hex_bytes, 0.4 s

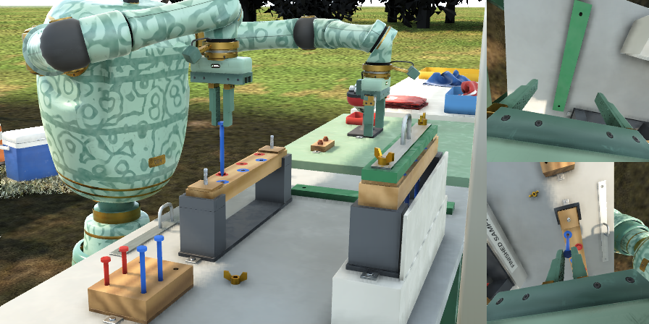R -42 225 1234, 0 100 1, -91 0 41, 14. L 316 297 1527, 0 100 -1, -40 -1 -92, 110. Base. Camera 486, 0 24 97, 100 0 0

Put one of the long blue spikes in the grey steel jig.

8027F0AA1800800800FF2800800800800800800000800800800
